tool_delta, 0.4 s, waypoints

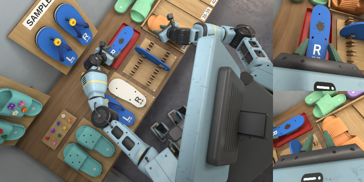R 127 952 505, -44 71 54, 77 -1 64, 36. L -134 1035 413, 44 67 60, 81 0 -59, 63. Base. Camera 1101, 0 99 16, 100 0 0

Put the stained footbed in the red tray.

R500500500 L488500507502499499497 B500500500
